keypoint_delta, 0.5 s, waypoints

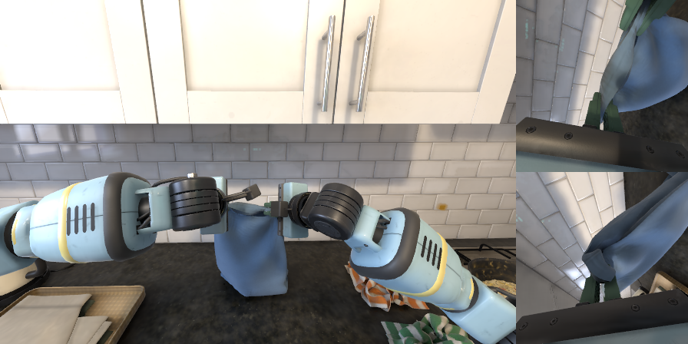R 30 220 451, -47 38 80, -4 90 -44, 9. L -86 210 449, 4 44 90, 5 90 -44, 7. Base. Head 0 15. Camera 1457, 0 26 97, 100 0 0

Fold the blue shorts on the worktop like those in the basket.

R502534454497540482498527479 L499535456503531478503543480 B500499500
